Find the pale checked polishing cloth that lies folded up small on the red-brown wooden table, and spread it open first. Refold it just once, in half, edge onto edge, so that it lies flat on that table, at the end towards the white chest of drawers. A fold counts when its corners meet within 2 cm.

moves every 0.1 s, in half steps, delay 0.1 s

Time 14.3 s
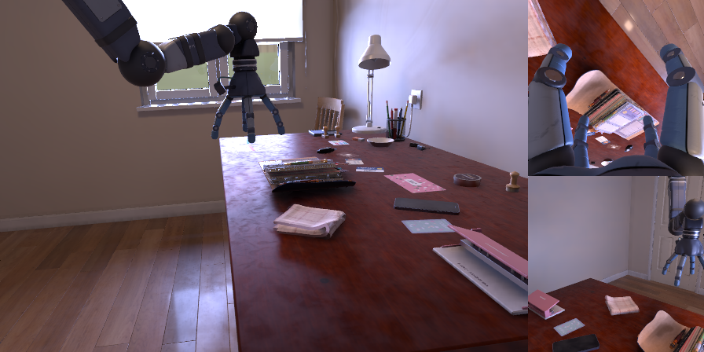C515 R489538486500600500488500599150t500414647i586500647m500586647r414500647e438494446

hold
Ri503500499r497500499
Ri511500495r489500495
Ri520500489r480500489
Ri519500489r481500489
Ri516500489r484500489
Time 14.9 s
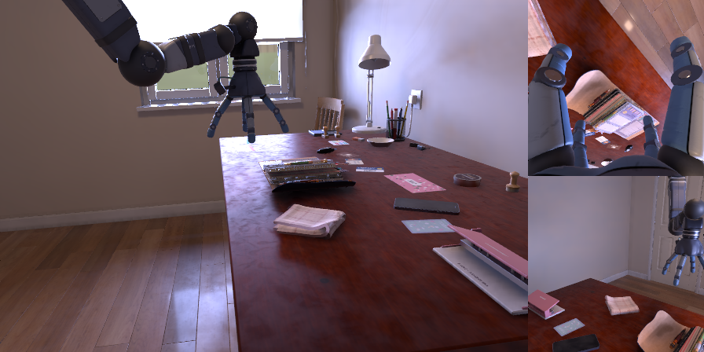C515 R489538486500600500488500599150t500414647i600500640m500586647r400500640e438494446

Ri511500491r489500491
Ri507500494r493500494
hold
hold
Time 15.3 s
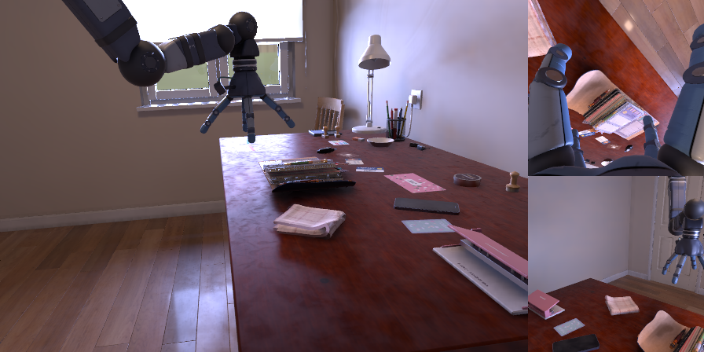C515 R489538486500600500488500599150t500414647i614500630m500586647r386500630e438494446

B503498499
B511492496
B522484491
B532476486
B540470483
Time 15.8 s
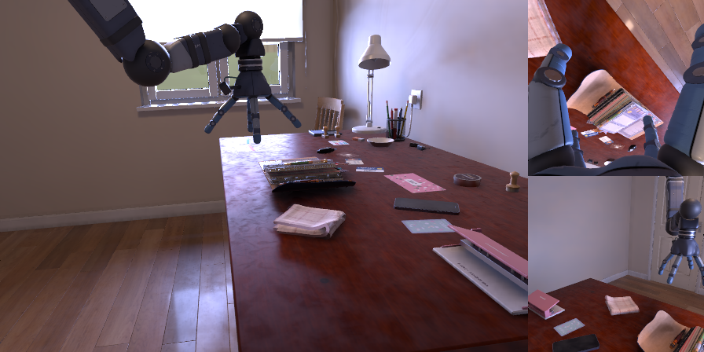C515 R494538482500600500489500599150t500414647i614500629m500586647r386500629e443494443

B546465481
B550463480
B550463480
B548464481
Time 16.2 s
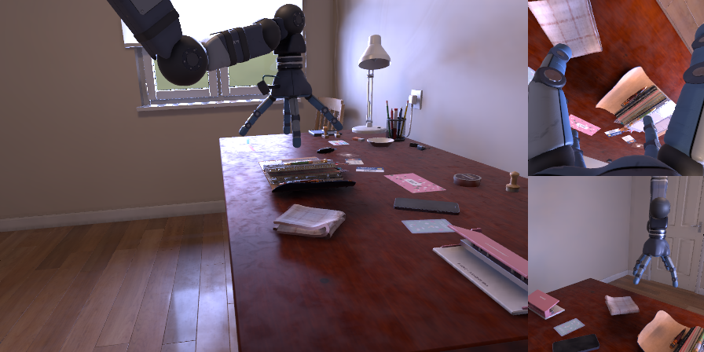C515 R518538465500600500495500600150t500414647i614500629m500586647r386500629e465494428

B543468482
B536473485
B526480489
B512487493
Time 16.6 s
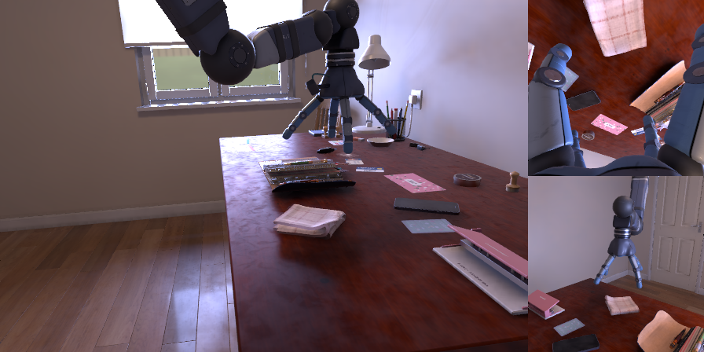C515 R541538446500600500500500600150t500414647i614500629m500586647r386500629e486494413

hold
hold
hold
hold
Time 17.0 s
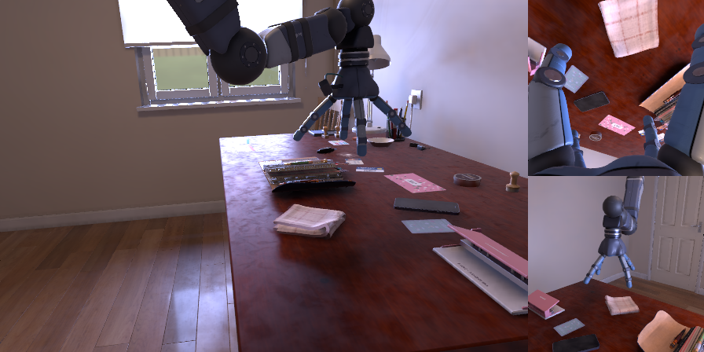C515 R545538442500600500502500600150t500414647i614500629m500586647r386500629e489494409

hold
Rt500501500
R495506497500504500500t500504500m500496500
R488510495500508500500t500507500m500493500
R481516492500510500500t500509500m500491500
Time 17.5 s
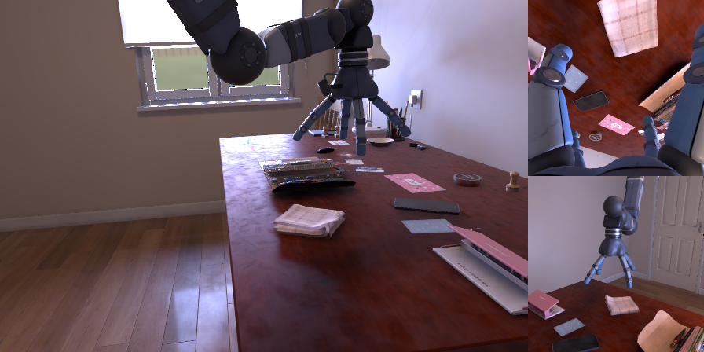C515 R544539442500600500503500600150t500416647i614500629m500584647r386500629e489495409

R480520493500512500500t500510500m500490500
R477522492500514500500t500509500m500490500
R477520492500516500500t500507500m500490500
R477520492500514500500t500505500m500489500
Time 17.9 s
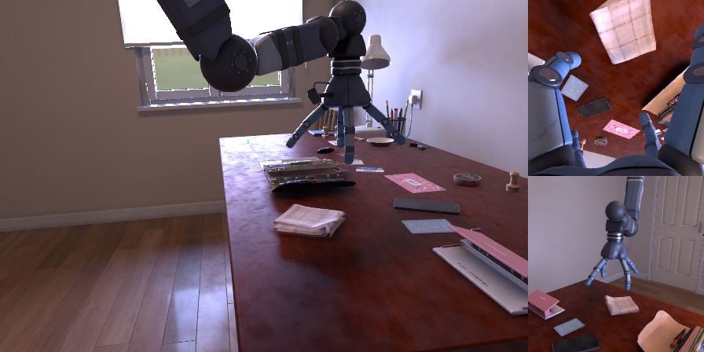C515 R540542440500600500512500599127t500428647i614500629m500572647r386500629e485498407

R477522492500514500500t500505500m500489500
R477520492500514500500t500506500m500489500
R477520492500514500500t500507500m500489500
R477520492500514500500t500508500m500489500
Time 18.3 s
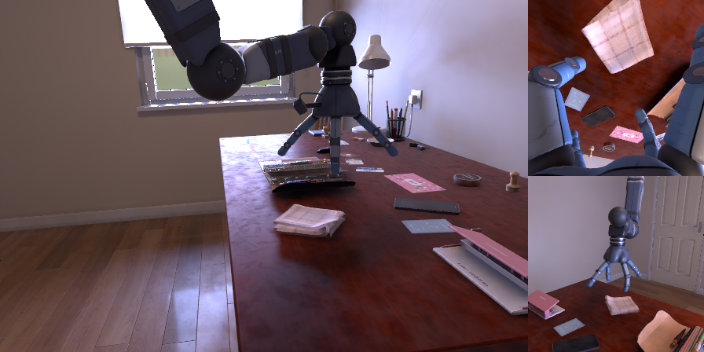C515 R535547438500600500523500597107t500436647i614500629m500559647r386500629e480500404

R477522490500514500500t500508500m500489500
R477522490500514500500t500508500m500489500
R477520492500514500500t500507500m500488500
R477520492500514500500t500508500m500494500
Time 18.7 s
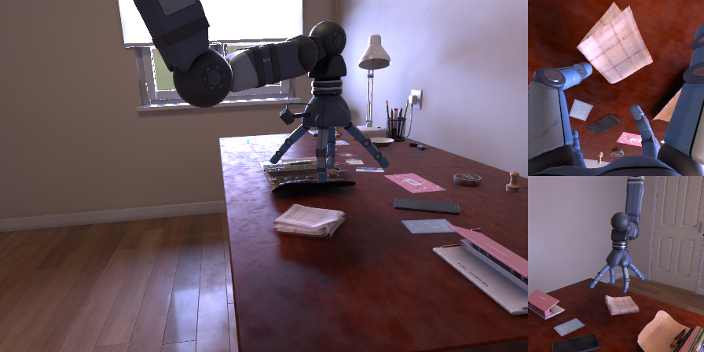C515 R530552436500600500533500594084t500446647i614500629m500546647r386500629e475503401

R479520491500516500500t500509500m500495500
R477522492500516500500t500510500
R478520493500514500500t500506500
R481516492500510500500t500506500
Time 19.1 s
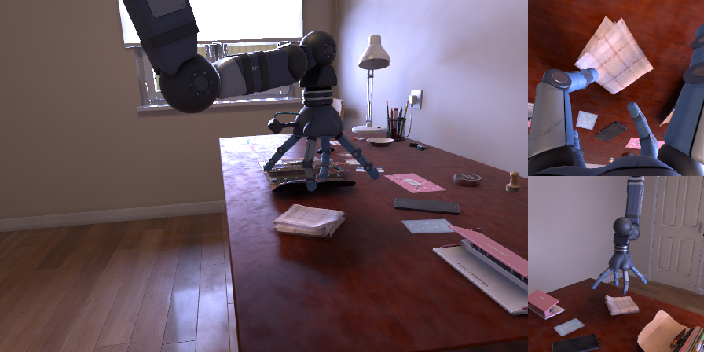C515 R525556435500600500544500590065t500457647i614500629m500538647r386500629e470504399

R486512493500508500500t500503499m500495499
Rt500503500m500500499
R498502499500502500500
Rt500501500m500502500
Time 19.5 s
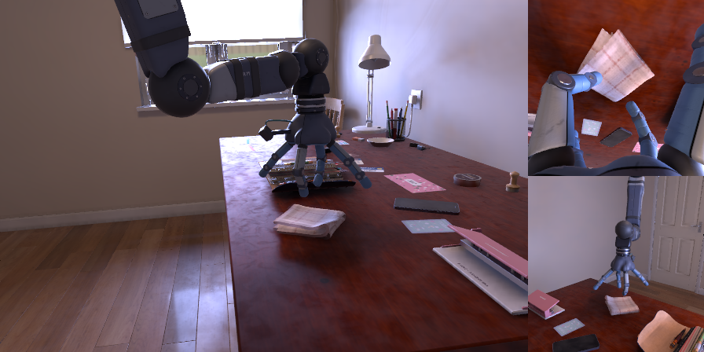C515 R522559433500600500549500587057t500462647i614500629m500535646r386500629e467505397

R500502500
hold
R500506500
R499532498
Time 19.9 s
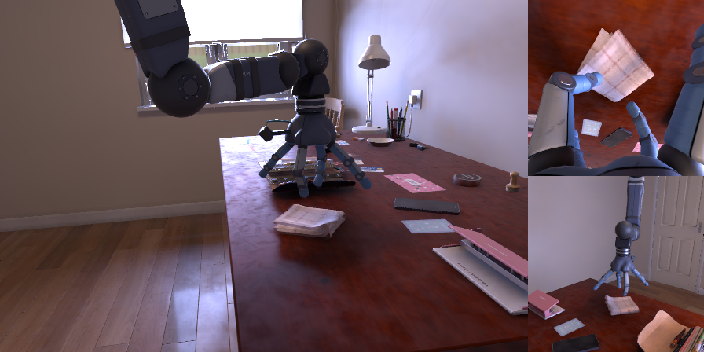C515 R522559433500600500549500587058t500463647i614500629m500537646r386500629e467505397

R499560496
R497564497
R498552499
R500540500
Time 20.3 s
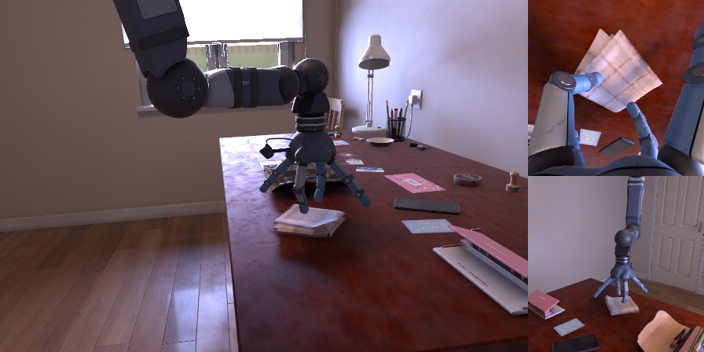C515 R522569433500600500549500587058t500463647i614500629m500537646r386500629e466506396

R501528496
R496514478500494500500
R491506457500486500500
R484502432500480500500
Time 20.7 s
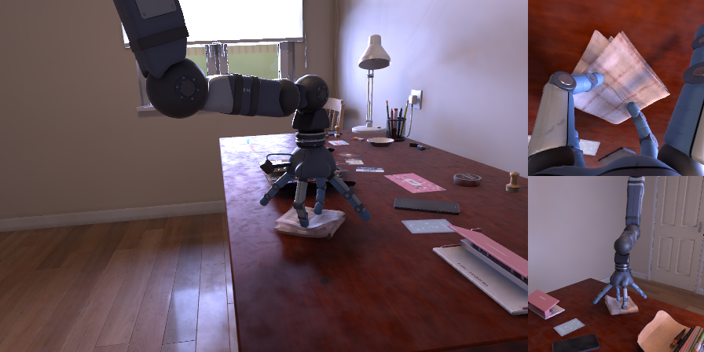C515 R522575431500600500548500588057t500464646i614500629m500537646r386500629e465506395

R480502416500474500500
R478502409501472502500t500498501
R478500409501472502500t500497501
R479500411500474500500
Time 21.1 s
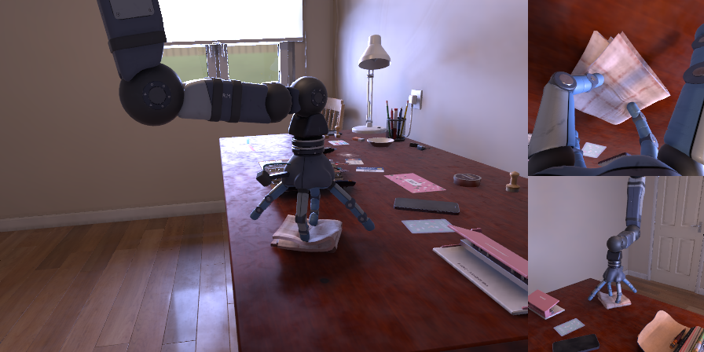C515 R518575415500600500532500595056t500465646i614500629m500537646r386500629e457507389

R479502411500474500500m500500501
R479502411498472501500t500497501
R478502409498472501500
R478502409500472500500
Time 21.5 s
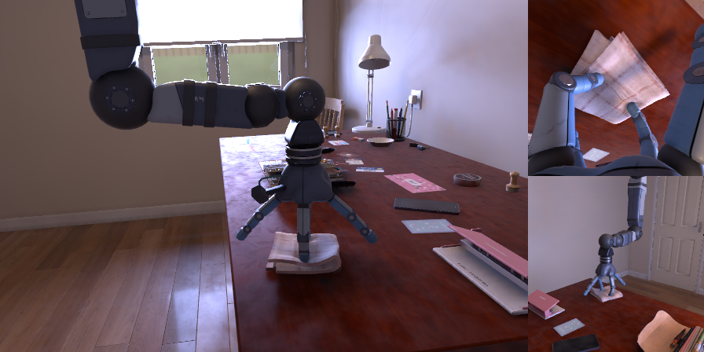C515 R514575397500600500512500599057t500464646i614500629m500537647r386500629e448508386

R479500411500472500500t500496500
R479502411500472500500t500496501
R481502412498474501500
R482502424498478501500t500497501
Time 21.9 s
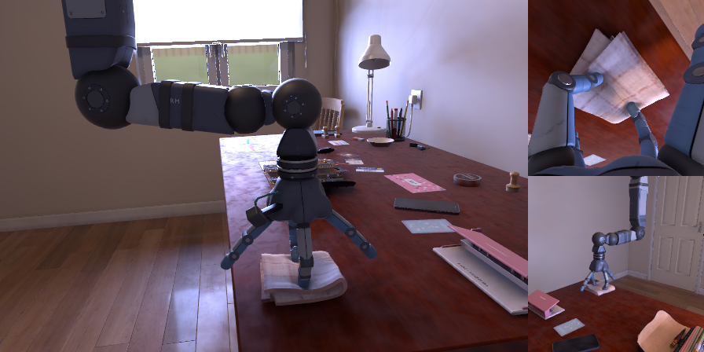C515 R510575378500600501492500600058t500463646i614500629m500537647r386500629e443507387

R484502440500482500500
R491500465m501500500
hold
Rm501501500
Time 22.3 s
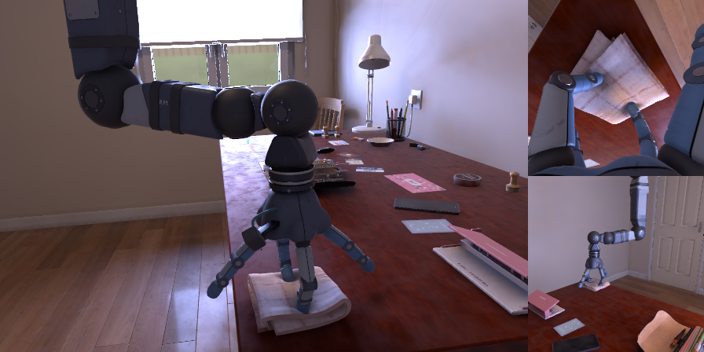C515 R507575365501600500479500598057t500463647i614500629m499536647r386500629e444507388

hold
R499498498t500501500m500498500
R503480497501510502500
R507460494501524502500t500505499i498500502m500493498r502500502
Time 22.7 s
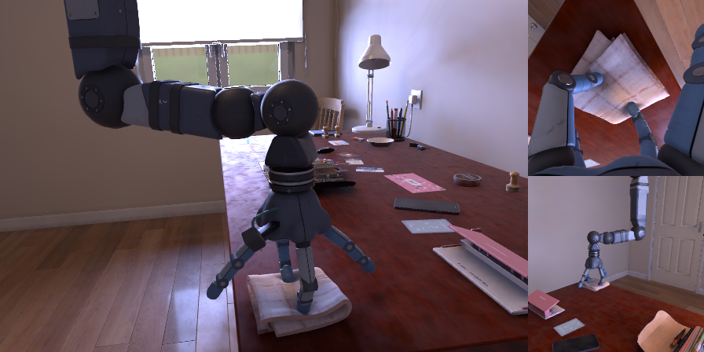C515 R507575365501600500479500598057t500463647i614500629m500536647r386500629e444507388

R514458490500542500500t500508498i495500504m500489497r505500504
R517470487500558500500t500507498i494500505r506500505
R519480487500566500500t500505499i494500505m500493499r506500505
R519486487500570500500t500497501i504500496m500506502r496500496
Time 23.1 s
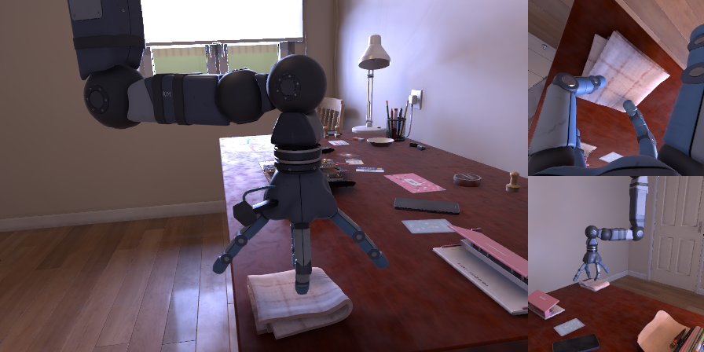C515 R509567363500600500509500600040t500470645i610500633m500527644r390500633e447508387

R519490487500572500500t500496502i506500495r494500495
R521494486500572500500
R516496490500556500500
R507498496501526502500
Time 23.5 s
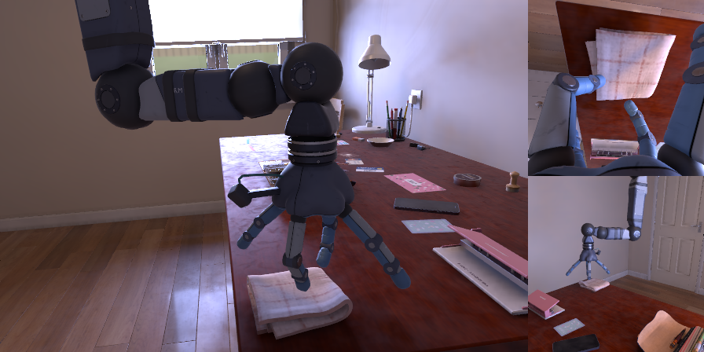C515 R514565360501600500558500582048t500468646i614500630m500531646r386500630e452508385

hold
R500500500500500500500
hold
R500500500
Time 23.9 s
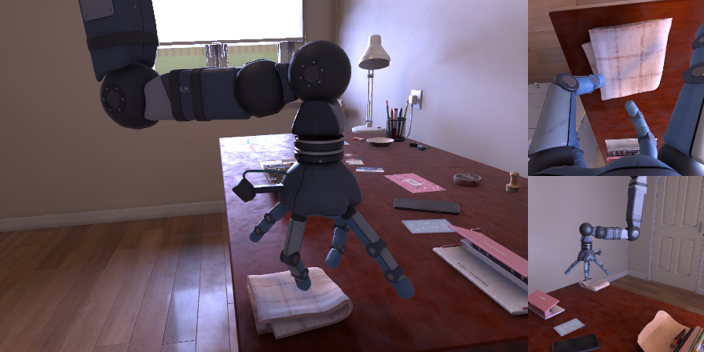C515 R515565360500600500567500574049t500467647i615500629m500532646r385500629e453508385

R505500497500514500500
R513500493500530500500
R517502487500548500500
R519504487500560500500
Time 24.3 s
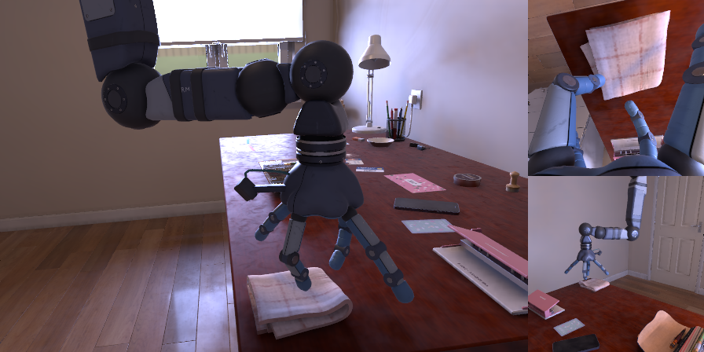C515 R516565359500600500575500566049t500467647i615500629m500532646r385500629e454508384

R519514487500562500500
R517526487500558500500
R512536491500540500500
R505542497500518500500
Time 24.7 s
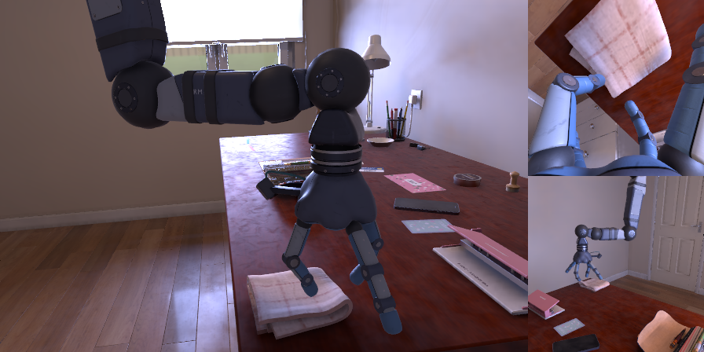C515 R520568356500600500596500528049t500467647i615500629m500532646r385500629e459507382

R502534499498506499500
R500518500t500501500
R498508501500500500500t500505500m500496500
Rt500508500m500493500
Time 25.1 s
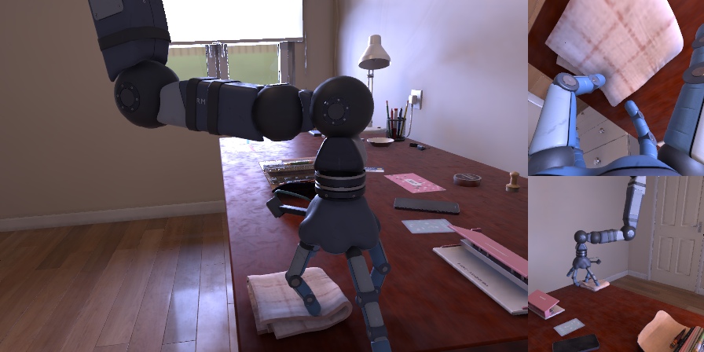C515 R521575355500600499598500519049t500468647i615500629m500532646r385500629e459507382

R498500501t500510500m500490500
R496500499t500511500m500489500
R496500499t500511500m500489500
R498500499t500506500m500489500
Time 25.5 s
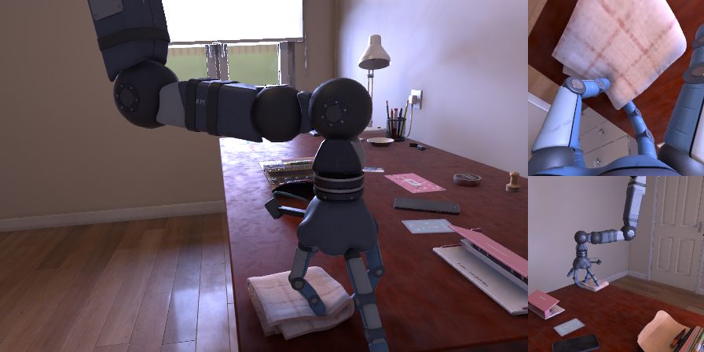C515 R520575355500600500598500519029t500478647i615500629m500523647r385500629e459507382

R496500499t500506500m500495500
R496502499t500503499m500497499
R496502499t500505498i498500502m500495498r502500502
Rt500508496i494500505m500490495r506500505
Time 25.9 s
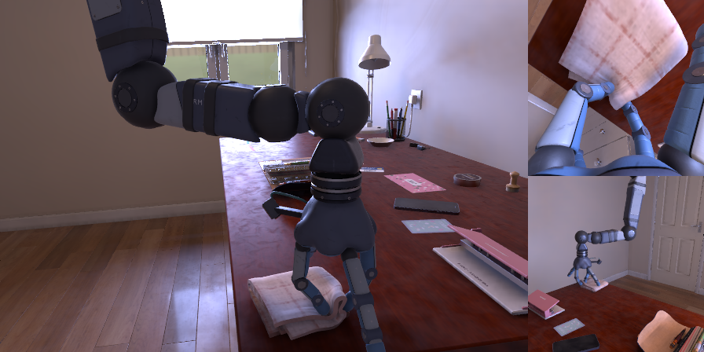C515 R519575355500600500598500519013t500486647i615500629m500515647r385500629e458507382

R496500499i494500505r506500505
R496500499i494500505r506500505
R496500499i494500505r506500505
R496500501i493500505r507500505
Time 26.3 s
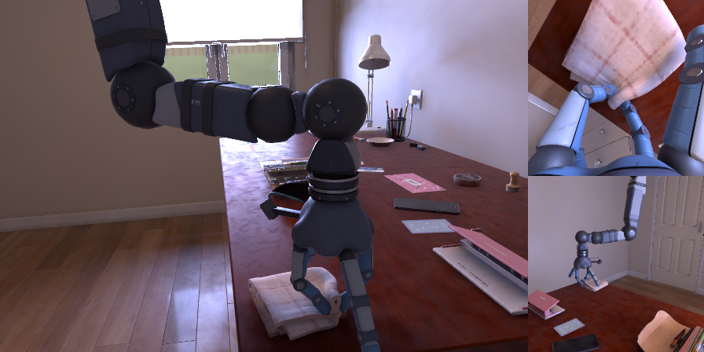C515 R518575355500600500598500519005t500490645i609500634m500511645r391500634e458507383

R496500501i493500505r507500505
Ri493500504r507500504
R498502499i493500504r507500504
R498500501i494500503r506500503
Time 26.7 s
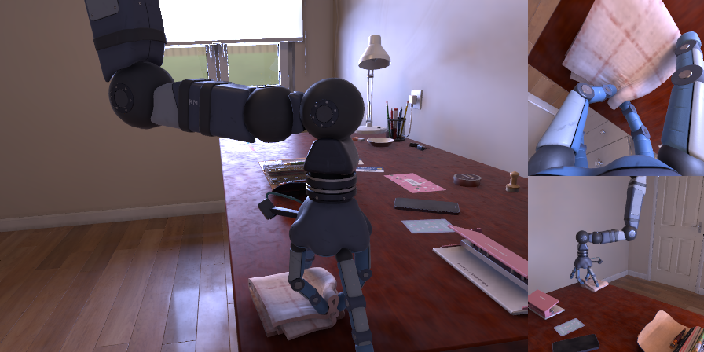C515 R518575355500600500598500519005t500490645i601500640m500511645r399500640e457507383

R492490508500510500500i494500503r506500503
R486476518500520500500i495500503r505500503
R479470524500526500500i495500502r505500502
R479468524500528500500
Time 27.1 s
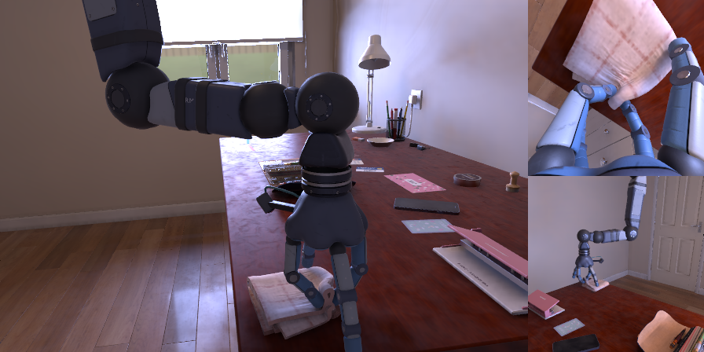C515 R516572357500600500599500512005t500490645i594500644m500511645r407500644e455507384

R486480516500518500500
R495492505i499500500
hold
hold
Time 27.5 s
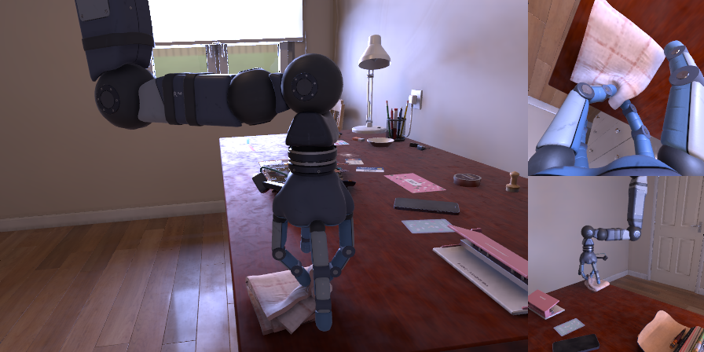C515 R513568360500600500600500499005t500490645i590500645m501511645r410500645e451508386

R520508489500480500500
R538518480500462500500
R542524481500464500500
R530526488500476500500t500503498
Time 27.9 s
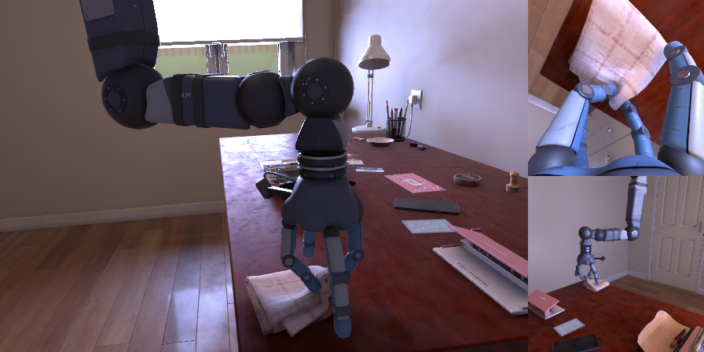C515 R517570358500600500599500513005t500490645i589500645m500511645r410500645e455507384

R515518496500488500500t500497500i507500497m500501499r494500497
R506506498t500486501i516500491m500513501r486500492
Rt500479501i519500489m500521502r481500489
Rt500482501i516500489m500519502r485500490
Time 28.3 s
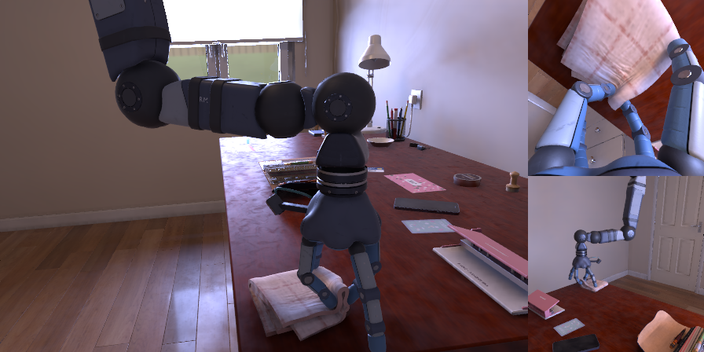C515 R521574356500600500597500524012t500485645i596500642m500514644r404500642e460507382

Ri511500491r489500492
Rr493500494
Ri504500497
Ri501500500m500501500
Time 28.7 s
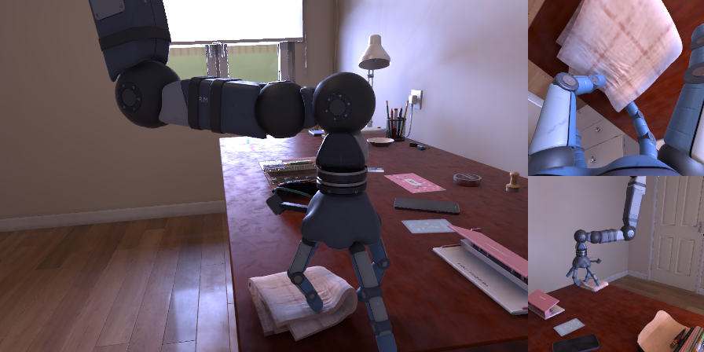C515 R521573356500600500597500524048t500468646i613500630m500532646r387500631e460507382

Ri501500500
hold
hold
R499498498t500502500m500498500
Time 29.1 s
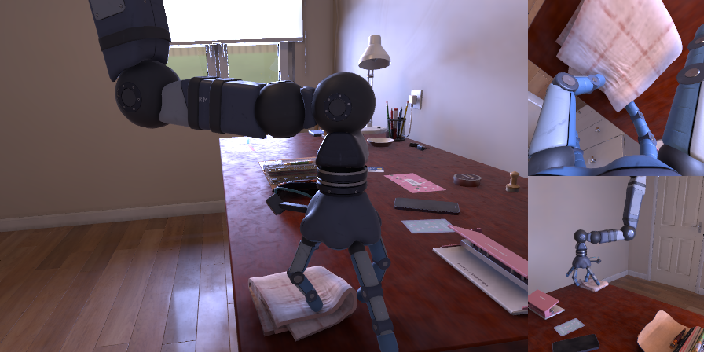C515 R521573356500600500597500524049t500467646i614500629m500533646r385500629e459507382

R501496498i499500500m500495499r501500501
R501496498t500500501i501500499m500499500r500500501
Rt500503500m500497500
Rt500506500m500495501
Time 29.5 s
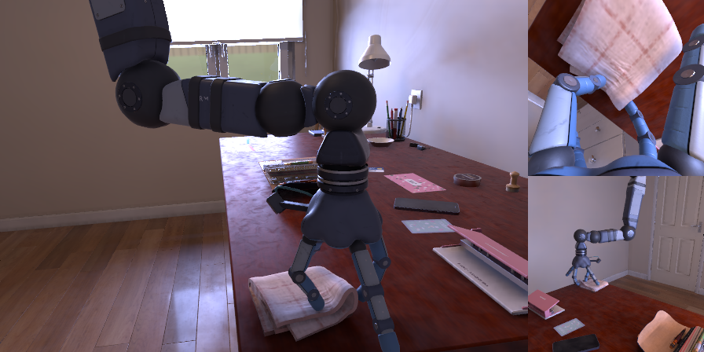C515 R522573356500600500597500524045t500469647i612500632m500530646r385500629e460507382

Rt500509500i502500498m500491501
R498500501500502500500t500510500m500489500r499500499
Rt500511500m500488500
Rt500507500m500496499
